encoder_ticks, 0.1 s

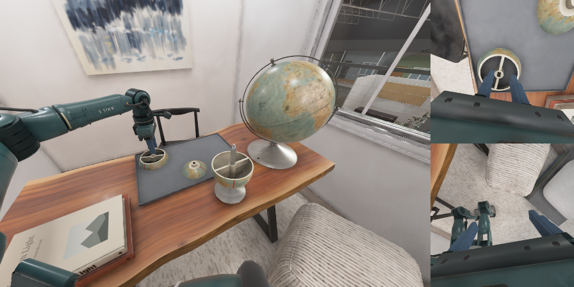R joints 22 113 5 123 -56 101 -148, 278 -371 1011, 0 0 -100, 0 -100 0, 110. L joints 97 53 -98 75 -85 88 -45, 537 376 836, 0 -1 -100, -91 -41 0, 34. Torso joints 255. Base. Head 12 35. Camera 116 19 1200, 80 17 -57, 21 -98 0
2302,3339,2106,3443,1414,3192,366,110,3149,2656,930,2900,1081,3051,1541,34,255,0,0,2048,2185,2447

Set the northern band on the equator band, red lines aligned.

2304,3335,2101,3446,1410,3191,368,110,3144,2656,916,2871,1081,3035,1510,34,257,0,0,2048,2185,2447
